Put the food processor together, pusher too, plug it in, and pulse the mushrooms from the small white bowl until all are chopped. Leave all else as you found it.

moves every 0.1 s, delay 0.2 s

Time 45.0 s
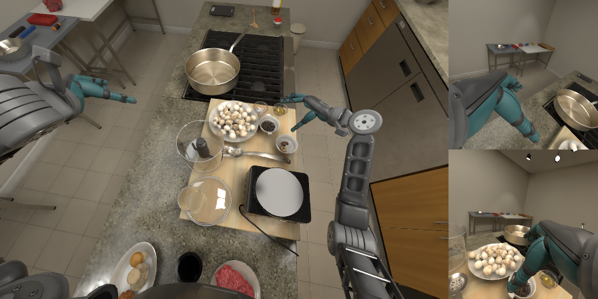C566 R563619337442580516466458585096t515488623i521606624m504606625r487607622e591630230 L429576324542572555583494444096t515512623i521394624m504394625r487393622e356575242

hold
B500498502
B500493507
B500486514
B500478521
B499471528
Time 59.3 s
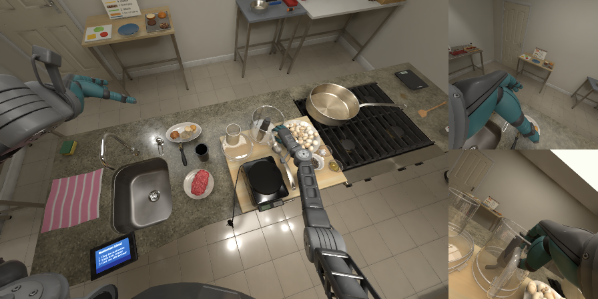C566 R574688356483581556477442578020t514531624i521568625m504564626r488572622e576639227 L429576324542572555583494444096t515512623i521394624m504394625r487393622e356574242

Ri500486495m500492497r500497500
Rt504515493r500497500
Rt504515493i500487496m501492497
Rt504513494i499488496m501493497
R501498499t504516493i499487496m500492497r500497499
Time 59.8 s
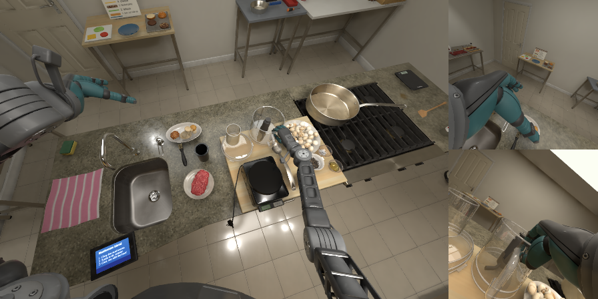C565 R574688357483581556477442578002t514544620i521562624m504560624r488568621e576639227 L429576325542572555583494444096t515512623i521394624m504394625r487393622e356574242

R501491499t504517492i499486495m500491497
R501480498
R502467496502499501500t504519491i500487496
R501459490502498501500
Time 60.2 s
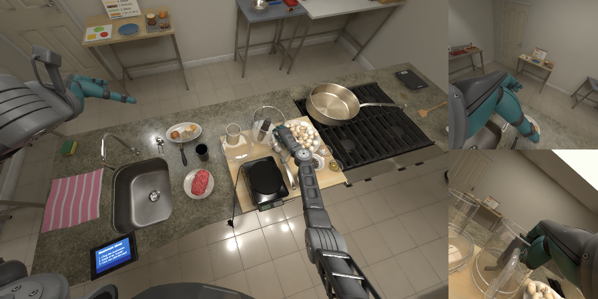C566 R574687356483582555477442578001t514543621i520560624m504558625r487566621e577639226 L429576324542572555583494444096t515512623i521394624m504394625r487393622e356574242

R501453480502497501500
R500454470502495501500
R500458462502494501500
R499461458502493501500
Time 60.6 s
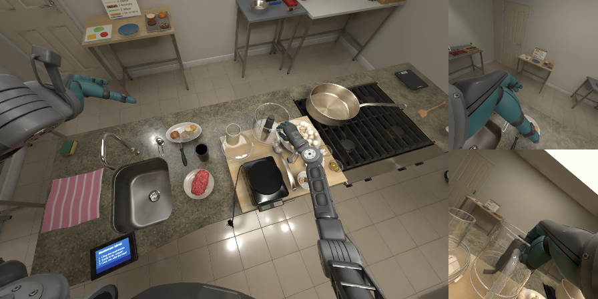C566 R574671349482582555474442577002t514542621i520560624m504558625r487566621e585639218 L429576324542572555583494444096t515512623i521394624m504394625r487393622e356574242

R499462456502493501500
R500462456502493501500
R500463456502493502500
R500465455501492502500
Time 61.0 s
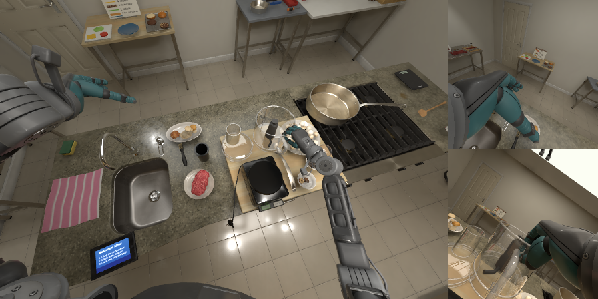C566 R573655331477582553466442574002t514542621i520560624m504558625r487566621e595638201 L429576324542572555583494444096t515512623i521394624m504394625r487393622e356574242

R499468454501492501500
R499475453502492501500t505521490
R499485452502492502500
R500496450501492502500
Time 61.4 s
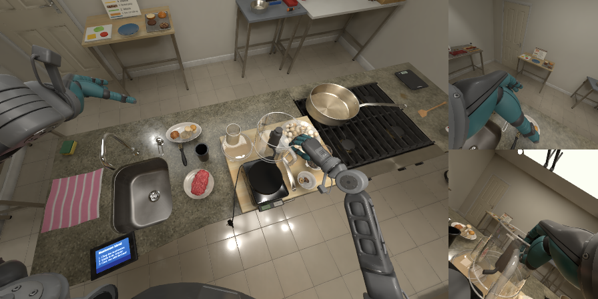C566 R572642311471582550458443571002t514542621i520560624m504558625r487566621e604632185 L429576324543572555583494444096t515512623i521394624m504394625r487393622e356574242

R500505448501492501500e489494453
R500510450501492501500e482497455
R501511455501493502500e480497461
R501508465502494502500e483496470
